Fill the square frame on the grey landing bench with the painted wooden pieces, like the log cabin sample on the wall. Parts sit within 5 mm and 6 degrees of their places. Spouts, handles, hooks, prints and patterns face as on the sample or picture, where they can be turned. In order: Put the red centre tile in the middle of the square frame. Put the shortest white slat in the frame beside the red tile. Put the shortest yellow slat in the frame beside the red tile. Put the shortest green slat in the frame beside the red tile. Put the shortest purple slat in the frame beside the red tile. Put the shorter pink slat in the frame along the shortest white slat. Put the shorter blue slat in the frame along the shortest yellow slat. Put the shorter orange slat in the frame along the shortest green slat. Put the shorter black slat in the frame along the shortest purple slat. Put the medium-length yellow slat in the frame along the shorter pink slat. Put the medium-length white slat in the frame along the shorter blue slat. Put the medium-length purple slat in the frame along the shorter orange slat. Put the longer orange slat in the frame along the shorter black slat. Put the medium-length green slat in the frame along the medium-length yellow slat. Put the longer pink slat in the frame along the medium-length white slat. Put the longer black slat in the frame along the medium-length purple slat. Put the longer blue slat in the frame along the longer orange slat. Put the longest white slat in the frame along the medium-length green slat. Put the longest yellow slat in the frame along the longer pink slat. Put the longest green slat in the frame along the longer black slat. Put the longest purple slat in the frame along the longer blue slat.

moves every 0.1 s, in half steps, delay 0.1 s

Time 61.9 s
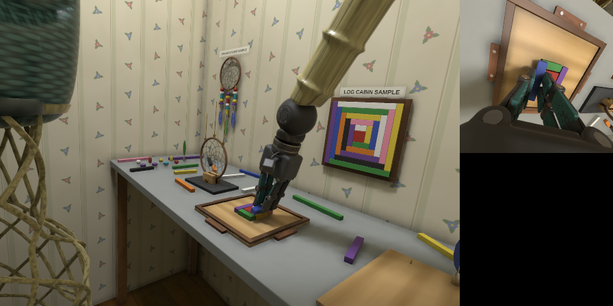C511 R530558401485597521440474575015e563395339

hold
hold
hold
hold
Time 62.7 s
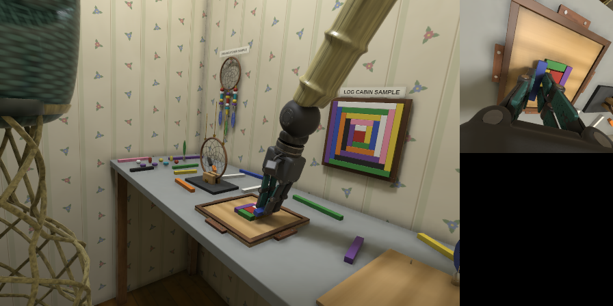C511 R530558401485597521440474576015e563396339

R498516501
R498518501
R497512502
R495508503
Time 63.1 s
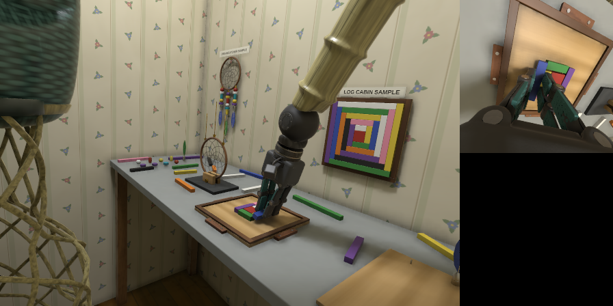C511 R529561401485597521440474576015e564400338

R497506502
R498504501
R498502501499500498513
R498500501
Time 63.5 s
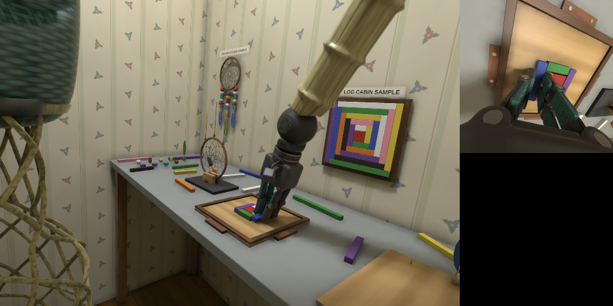C511 R529563401485597521440474576015e565402337

R498498501500500500500
hold
R500496500
R499484503
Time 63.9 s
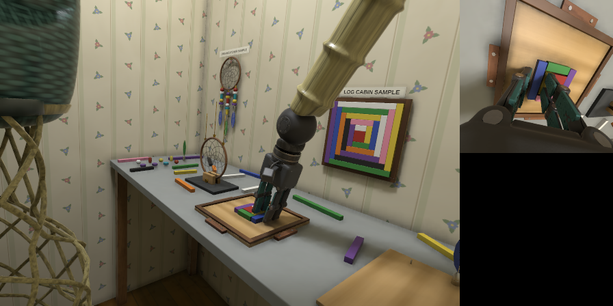C511 R529563402485597520440475576029e564401337

R498470513e492464521
R494462555499494498500e486452574
R492462599499488494500e478448626
R487472620494482490500e479472627
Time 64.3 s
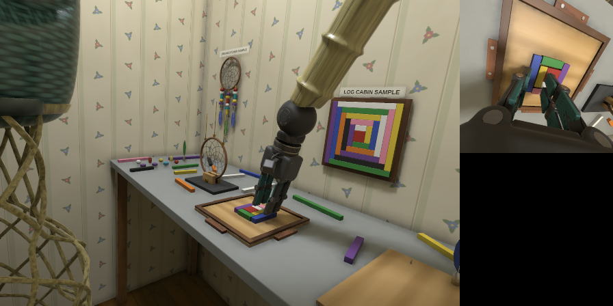C511 R529556409485597520437475574029e562393352

R483482623492476486500e479490618
R481492615489474486500e465490638
R481496615489472486500e452486649
R475498621489468486500e445494644
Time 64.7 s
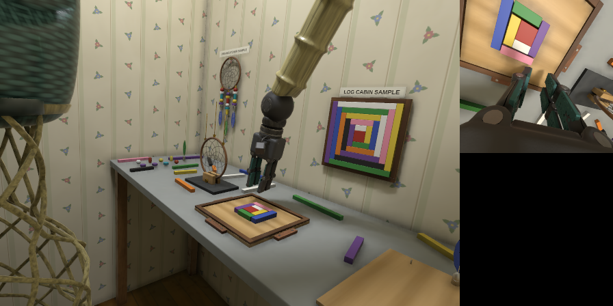C511 R525553435492599511423487563029e554390381

R470500624489466486500e443506633
R466502624490464487500e449518613
R462504622493464493500e459530591
R459506621498462497500e462536580
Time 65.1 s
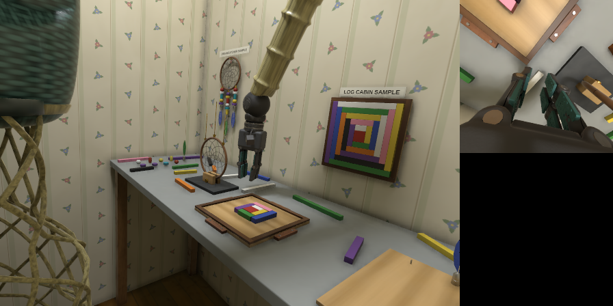C511 R518553462500600501409499541029e543394406

R456508623499462498500e466542570
R450508622502464499500e465548569
R448508618502466499500e464548564
R447508617502468499500e460550564
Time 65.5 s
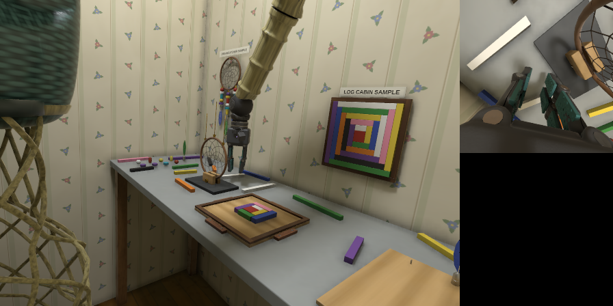C511 R508555488500600500401500515029e535404422

R444510616503470501500e455554565
R442512613503474501500e451552562
R441512606502478499500e446548561
R446510589502486499500e451542551
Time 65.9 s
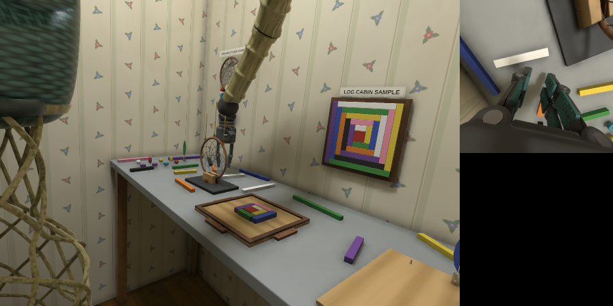C511 R496557513500600500400500494029e525415436

R463510562
R482506532
R496502512
hold
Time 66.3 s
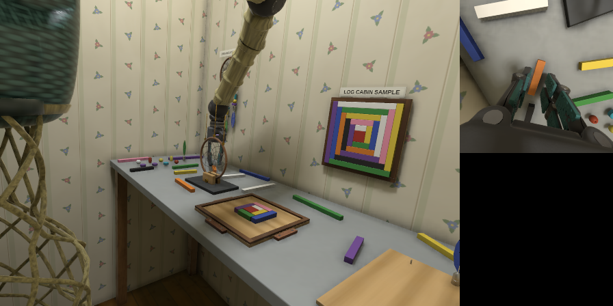C511 R488559524500600500401500489029e519420441

hold
hold
hold
hold
R502500496
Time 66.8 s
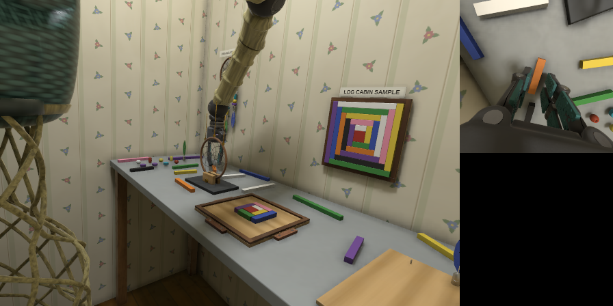C511 R489559524500600501401500489029e519420441

hold
hold
hold
R500506500
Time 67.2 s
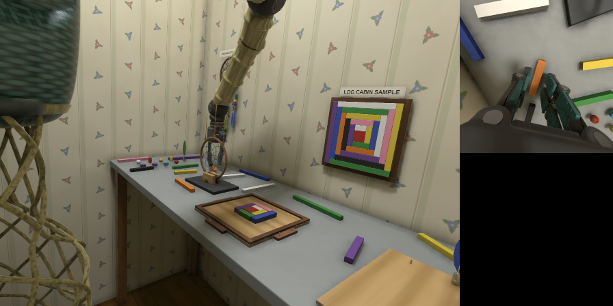C511 R489559524500600501401500490029e519420441

R500514500
R498520501500498500500
R498520501
R500516500
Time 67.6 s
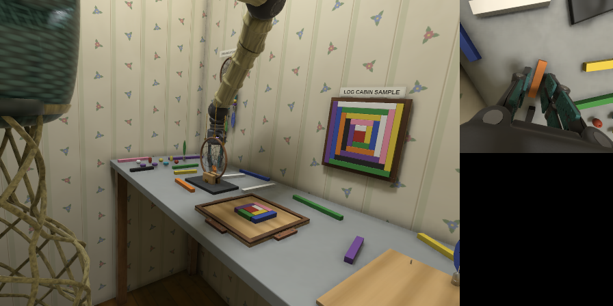C511 R489563524500600501401500489029e519423442

R500510500
hold
R500502500501500502471
hold
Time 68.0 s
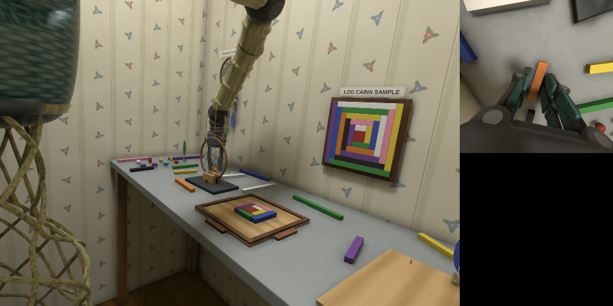C511 R489565524500600501401500489027e519424442

R500500500
hold
R498496501
R501486497
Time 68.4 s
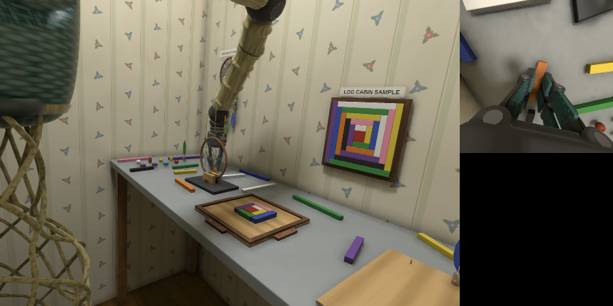C511 R489564524499600501401500489015e519424441

R507474489
R534468451e536460466
R557466413499500498500e560448440
R566462397e567440426
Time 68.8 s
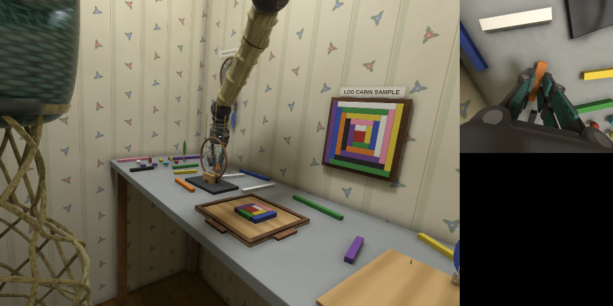C511 R496558514500600502401501489015e526415434

R562462394e560440426
R554462397e555444424
R548464394e552444419
R545466390e545446421
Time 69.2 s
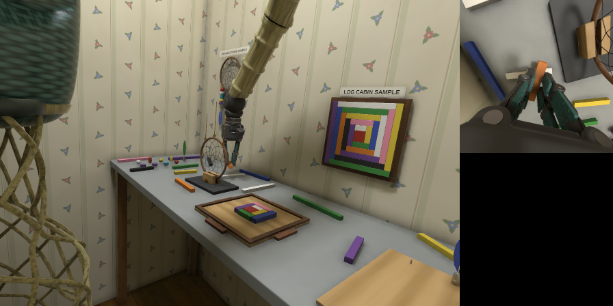C511 R508550492501600502401501489015e538402418

R541470386e542448418
R535474385501502497500e531446425
R527478383502502496500e523446430
R519484381503500493500e519450435
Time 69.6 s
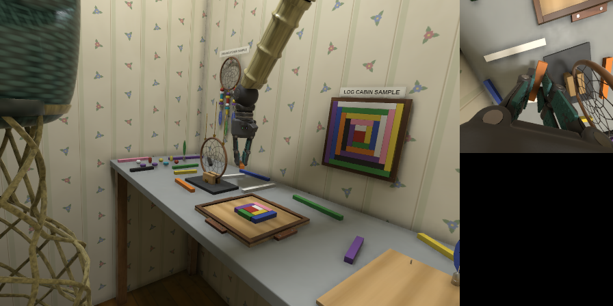C511 R516545467502600504401502489015e545390401

R511490381504496491500e516460438
R507500376504486488500e521474435
R500508378504476488500e531496427
R493514380506466487500e536516422
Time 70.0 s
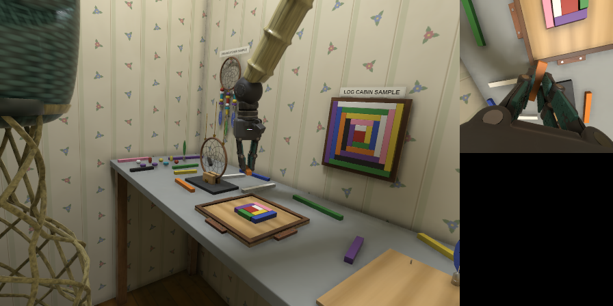C511 R517544441509599508403511480015e551385386

R489522382503462486500e539530422
R484530386502462485500
R482536389501462486500
R480540395501464486500
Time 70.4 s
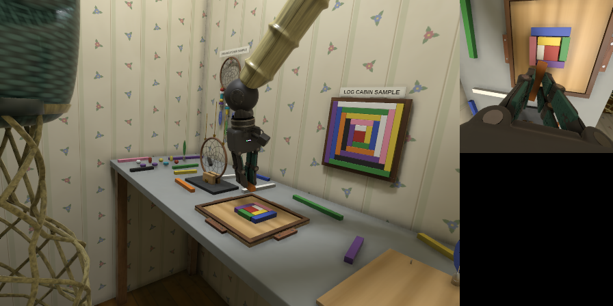C511 R515550416517597515414522454015e559394369

R481540404500470488500
R484534428499480491500
R490524457498490497500
R493514481497496499500
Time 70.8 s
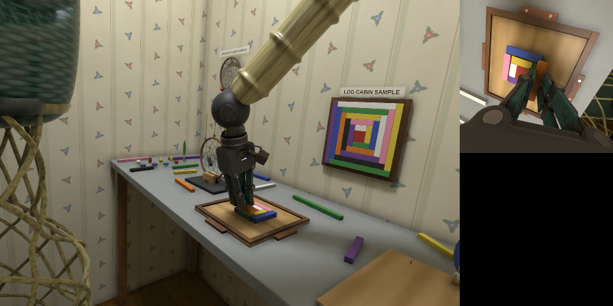C511 R512558400520596518424527441015e564405360

hold
hold
hold
R501508502
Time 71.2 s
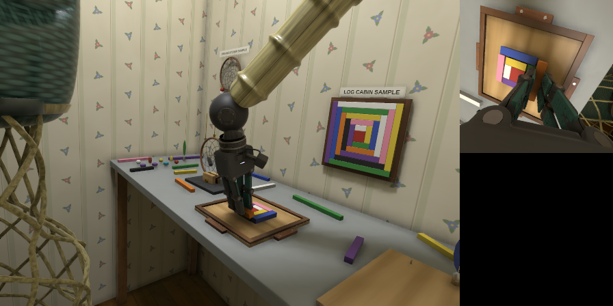C511 R511558400520596517424526440015e564405360

R501514502502498499500
R501514502
R501510502
R501506502
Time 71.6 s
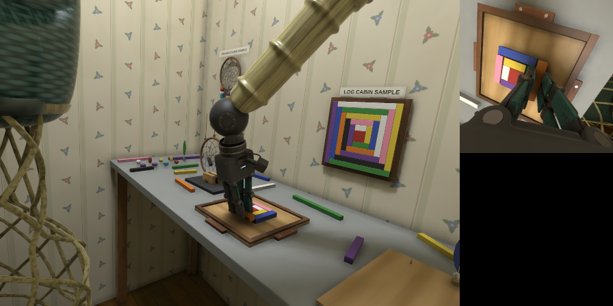C511 R512561400520596518425527440015e564408360

R502502503
R502502503
R502504503e497500511
R501504502
